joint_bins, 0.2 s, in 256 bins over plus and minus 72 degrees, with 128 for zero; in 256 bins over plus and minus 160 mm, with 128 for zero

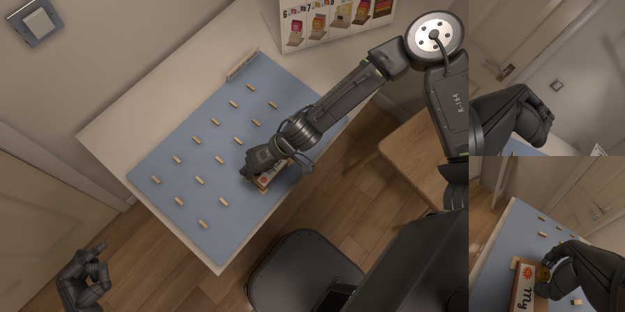R joints 109 37 -133 119 64 -22 36, 441 -60 46, -1 -1 -100, 47 88 -1, 33, tips 12 17 104, 20 62 106, 5 62 105, -8 35 53, -18 33 47. L joints 8 57 17 115 104 -41 60, 505 290 340, 25 -97 1, -97 -25 1, 0, tips 18 -37 67, 15 -40 105, 5 -37 63, -8 -34 56, -19 -32 50. Torso joints 706. Camera 342 179 868, 20 -26 -94, -74 -67 3

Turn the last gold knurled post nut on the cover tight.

128 128 128 127 134 129 120 106 128 128 128 128 128 128 128 128 128 128 128 128 128 128 128 128 128 128 128 128 128 128 0 128 128 128 128 128 128 128 128 128 128 128 128 128 128 128 128
